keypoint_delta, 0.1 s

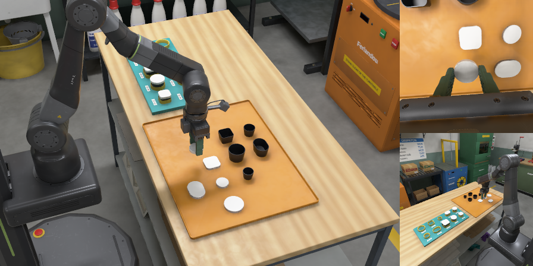R -4 1109 1169, 0 100 0, 35 0 -94, 43. Base. Camera 2015, 0 67 74, 100 -1 0

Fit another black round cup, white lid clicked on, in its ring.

R538491533504499491497499510 B500500500
